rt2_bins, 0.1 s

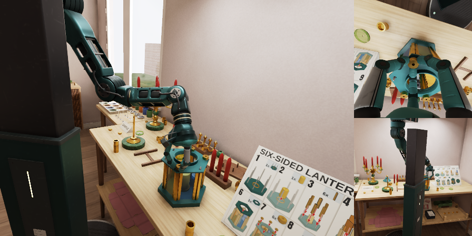R -68 -473 174, 0 0 -100, 90 44 0, 19, tips 0 -17 153, 16 9 152, -15 9 153. Base. Camera -634 -473 544, 94 4 -33, 8 -99 9

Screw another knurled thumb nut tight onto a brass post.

0 128 128 128 128 128 86 248 128 128 128 128 128 128 128 128 128 128 128 128
